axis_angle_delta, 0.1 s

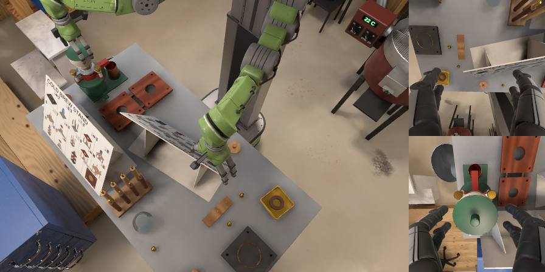R 541 -384 269, 0 0 -100, 0 100 0, 104, tips 18 -60 146, 18 60 146, -18 60 146, -18 -61 147. L 503 331 313, 0 0 -100, 0 -100 0, 126, tips 18 74 147, 18 -74 147, -18 -74 147, -18 74 147. Base. Camera 764 528 1188, -32 -29 -90, -71 70 3

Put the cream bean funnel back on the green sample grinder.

right position: -2.8 1.1 3.3; rotation: 0.43 0.90 0.06 0.3; gripper: 11.2; thumb: 0.0 -0.6 0.0; index: 0.0 0.6 0.0; middle: 0.0 0.6 0.0; ring: 0.0 -0.6 0.0
left position: 0.0 0.0 0.0
base: 0.0 0.0 0.0
